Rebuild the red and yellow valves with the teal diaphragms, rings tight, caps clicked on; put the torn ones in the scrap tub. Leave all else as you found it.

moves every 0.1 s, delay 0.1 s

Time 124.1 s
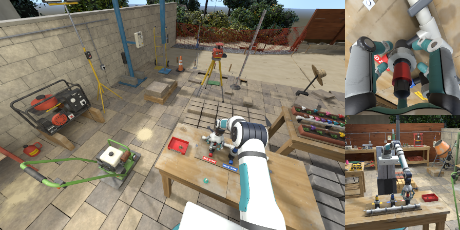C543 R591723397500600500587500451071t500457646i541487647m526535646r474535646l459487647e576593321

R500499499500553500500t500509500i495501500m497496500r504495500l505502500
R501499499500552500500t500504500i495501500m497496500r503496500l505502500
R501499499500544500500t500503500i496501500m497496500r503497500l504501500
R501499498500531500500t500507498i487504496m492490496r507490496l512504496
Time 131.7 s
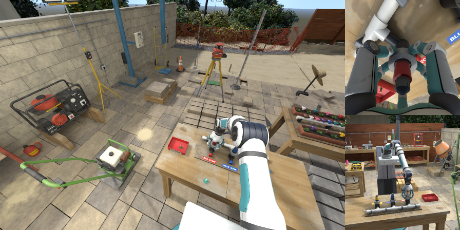C543 R591721397500600500446500416051t500467645i532489646m520527646r480527646l469490645e575592320

hold
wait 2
Rt500511496i484506493m489486493r511486493l515505494
Rt500499500i499500500m500499500r500499500l501500500
Ri501500500m500501500r500501500l499500500
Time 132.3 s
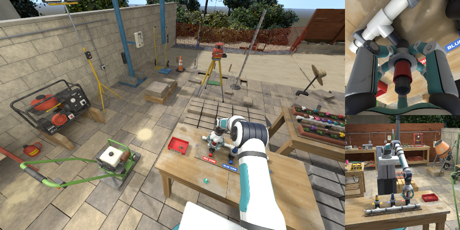C543 R590722397500600500457500410053t500466646i532489646m521528646r480528646l468490646e575592320

hold
Rt500500499m500500499r500500499
Rt500499500i500500499r500500499l499500500
Rt500495500i504498500m503503500r497504500l496498500
Rt500491500i509497500m505507500r495507500l492497500
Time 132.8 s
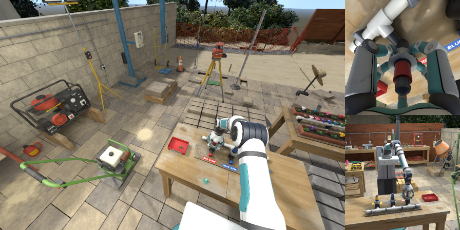C543 R590722397500600500457500410057t500464646i534489646m522529646r479529646l466489646e575592320

Rt500493501m504506501
Ri505499501
Ri501500500r499501500
hold
R501495498500504500500l500500501
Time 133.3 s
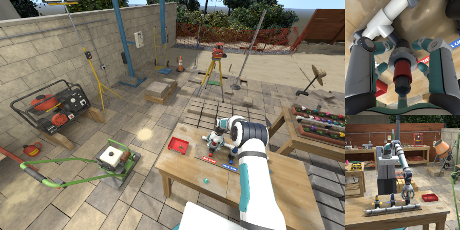C543 R590722397500600500457500410072t500456647i542486647m526535647r474536646l459487646e575592320

R501488498500512500500
R500483499500518500500
R500482498500519500500
R500485498500526500500
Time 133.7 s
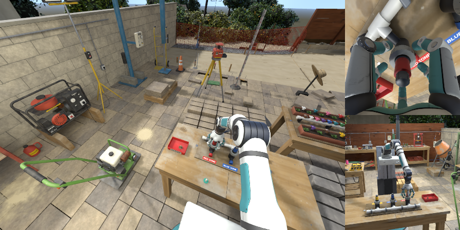C543 R590718397501600500443500418072t500456647i542486646m526535647r474536646l458486647e575590319

R501492499500538500500
R501497499500546500500
R501499499500549500500
R500499499501549500500
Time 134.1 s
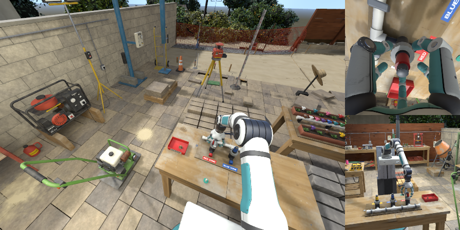C543 R591714397500600499410500457072t500456647i542486646m526535647r474536646l458487647e575587319

R500499499501549500500
R500499499500550500500t500503500i497501501m498497500r502498501l504501500
R501499498500550501500t500507500i494502501m496494500r504495501l507502500
R501499498500549500500t500510500i491503500m494492500r506493500l510503500
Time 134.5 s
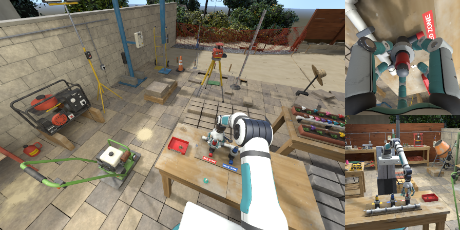C543 R590714397500600500404500529071t500457647i541486646m526535647r474535646l459487647e575587319

R501498499500549500500t500511500i490504500m493491500r506491500l511504500
R500499499500545500500t500511500i489504500m493491500r507491500l511504500
R500499499500539500500t500511500i489504500m493490500r507490500l511504500
R500499498500530500500t500511500i488504500m493490500r507490500l512504500
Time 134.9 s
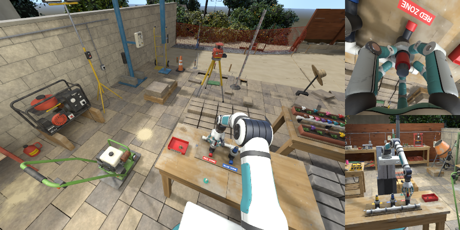C543 R590714397500600500446500584047t500470647i531490647m519525647r481527647l471491647e575587319

R501499498501521500500t500505500i494502500m496495500r504495500l506502500
R501499499501513500500t500505500i494502499m496495499r504495499l505502499
Rt500504498i493502497m496495497r504495497l507502497
Rt500512494i483505491m489486491r510486491l518506490
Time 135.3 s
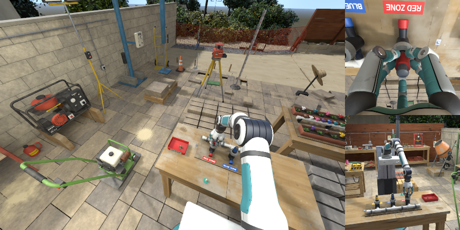C543 R591714397500600500478500597028t500479647i521493647m513518647r487518647l479494648e575587319

Rt500518489i474508483m484478483r516478483l527508482
Rt500519488i472509481m483476481r516477482l528509480
Ri473509481
R500495498l527510481
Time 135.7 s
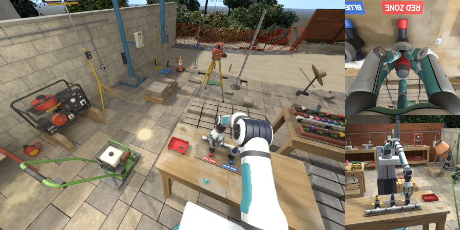C543 R590714397500600500478500598023t500481646i519494646m512516646r488517646l482494646e575587318

R500490498
R501483498
R501477498
R499474498
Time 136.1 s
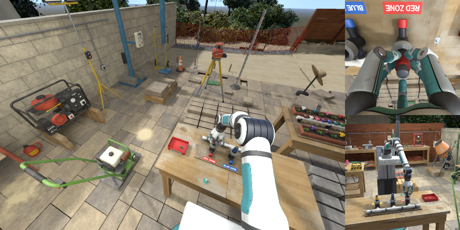C543 R590711396500600500478500598023t500481645i519494646m512516646r488517646l482494646e575585317

R494476497
R484485493
R472496489
R463510485
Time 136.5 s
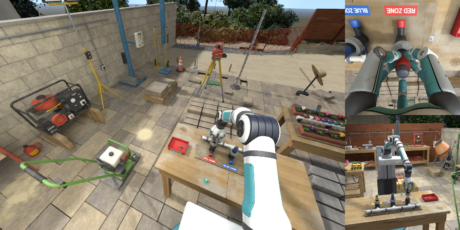C543 R587702396500600500478500598023t500481645i519494646m511516646r488517646l482494646e573578315

R459522485
R463533485
R471541488
R482543492i474509482m484476481l526511481
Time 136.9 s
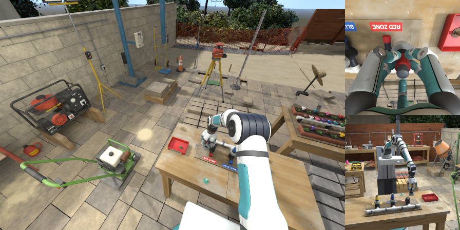C543 R571711390500600500478500598023t500481645i519494646m511516646r488517646l482494646e565578316

R491539495500500501500
R498529497
R500519498
R501510498
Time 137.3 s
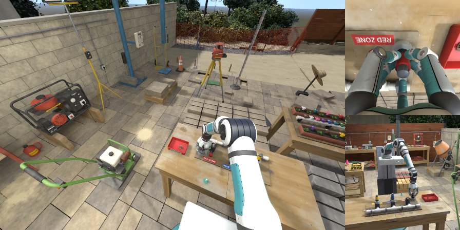C543 R566728388500600500478500598023t500482645i519494646m512516646r489517646l482494646e563588320

R501503499
hold
hold
hold
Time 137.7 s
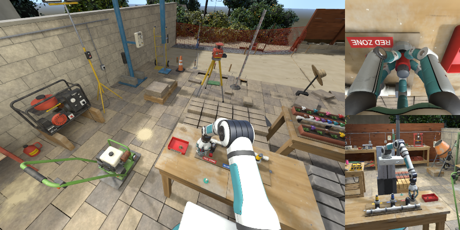C543 R566731388500600500478500598023t500482645i519494646m512516646r489517646l482494646e563591321

R500499498t500509495i486505492m492487492r508487493l514506492
Rt500501500i499500500m500499500r500499500l501500500
Rt500499500i501500500m500501500r500501500l499500500
hold
Rt500500499i500500499m500500499r500500499l500500499
Rt500499499i500500499m500500499r500500499l500500499
Rt500496499i504499499m503503499r497503499l496499499
Rt500494500i505498500m503504500r496504500l494498500
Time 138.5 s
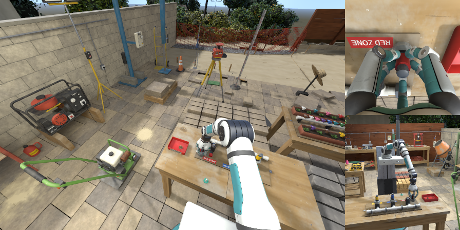C543 R566731388500600500478500598028t500479646i521493646m513518646r487519646l480493646e563591321

Rt500495501
Rr499501501l497499501
R501494499t500497501i502499501m502502501r499501501l497499501
R501485499l498499500
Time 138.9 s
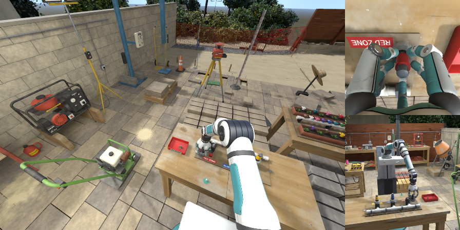C543 R566731388500600500478500598038t500473646i526492646m516522646r484522646l474492646e563591321

R500476499m501501500r499501500
R500469499i501500500
R504470500t500504500i497501500m497497500r502497500l504501500
R510475502t500503499i495502498m497496499r503496499l504501499
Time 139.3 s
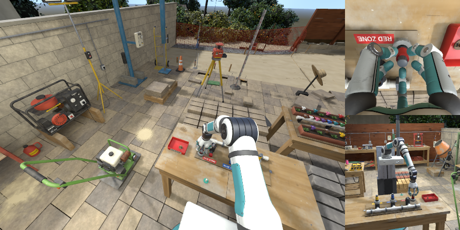C543 R565722388500600500478500598042t500471647i527491647m517523647r483523646l472491646e563584319

R520481505t500509496i486505494m492489494r508489494l513504494
R532483510t500502500i499501500m499499500r501499500l501501500
R541485513t500503499i496501498m497496498r503496498l504502498
R543487514t500508496i489503494m493490494r507490494l511504494
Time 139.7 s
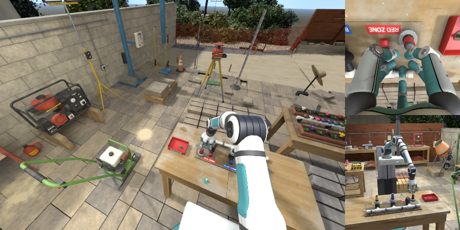C543 R574713391500600500478500598025t500478644i518494644m512516644r488516644l481494643e567580317

R537492511t500499501i502499501m501501501r499502501l498499501
R527497508t500503499i495502498m497496498r503496498l505501498
R515499504t500494503i510497505m506508505r494508505l491497505
R506499501
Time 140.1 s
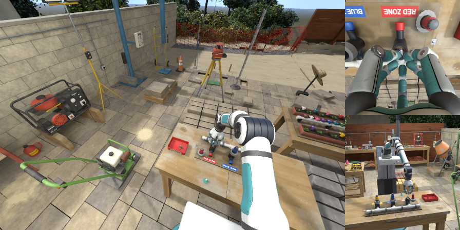C543 R589710396499600500478500598020t500480644i516495643m510514643r490514643l483494643e574584317

Rt500496503
Rt500498501
hold
R500505498
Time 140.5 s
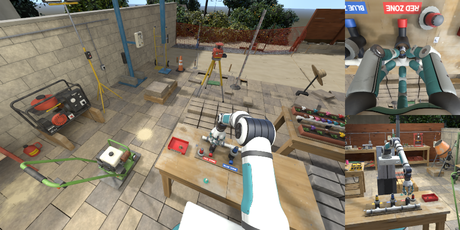C543 R591710397500600500478500598032t500476647i523493646m514519646r486519646l477493646e575585318

R500516498
R501524498t500503500i497501500m498498500r502498500l502501500
R501525499t500507500i494502500m496495500r504495500l506502500
R501518499t500510500i491503500m494492500r505492500l509503500
